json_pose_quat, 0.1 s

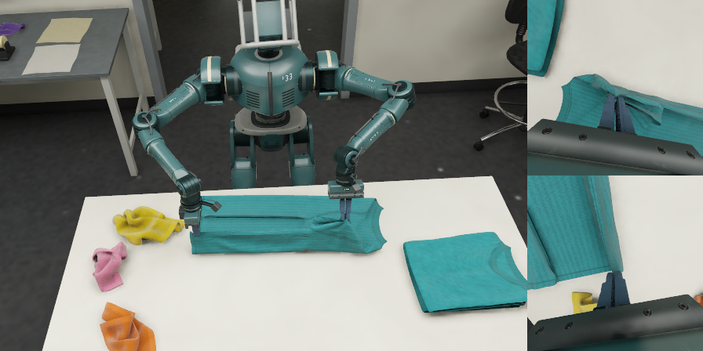R 557 -276 897, 11 0 -99, 99 0 11, 2. L 561 225 951, 40 0 -92, 0 -100 1, 5. Base. Camera 1667 -27 2281, -70 -1 -71, 3 100 -4
{"right": {"position": [0.557, -0.276, 0.897], "rotation": [0.038, 0.707, 0.705, 0.037], "gripper": 0.002}, "left": {"position": [0.561, 0.225, 0.951], "rotation": [0.003, 0.979, 0.003, 0.204], "gripper": 0.005}, "base": [0.000, 0.000, 0.000]}

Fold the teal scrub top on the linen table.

{"right": {"position": [0.547, -0.275, 0.893], "rotation": [0.049, 0.706, 0.705, 0.050]}, "left": {"position": [0.546, 0.226, 0.944], "rotation": [0.003, 0.978, 0.003, 0.210], "gripper": 0.000}}
